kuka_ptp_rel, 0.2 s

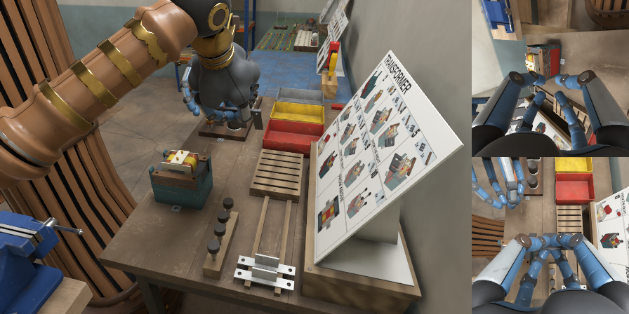R joints 47 51 -74 115 79 -89 99, 599 -31 265, -3 58 -82, 75 -52 -40, 7, tips 0 -13 178, 13 -1 177, -2 13 178, -14 1 178. L joints 81 66 -114 134 81 -52 9, 448 103 186, 6 -71 -70, -74 44 -50, 35, tips 0 28 179, 27 0 179, 0 -28 179, -28 0 178. Torso joints 472. Base. Camera 788 -573 542, -27 77 -58, 95 32 0

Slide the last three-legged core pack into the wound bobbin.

R: PTP_REL {A1 9.00, A2 -5.18, A3 -1.41, A4 3.90, A5 3.06, A6 -0.79, A7 -4.57}
R: GRIP(0.0)
R: SET_index({index_x 0.0, index_y 1.2, index_z 0.0})
R: SET_middle({middle_x 1.0, middle_y 0.0, middle_z -0.7})
R: SET_ring({ring_x 0.0, ring_y -1.0, ring_z -0.8})
L: PTP_REL {A1 -0.02, A2 -0.01, A3 0.02, A4 -0.08, A5 0.07, A6 0.00, A7 -0.07}
L: GRIP(36.0)
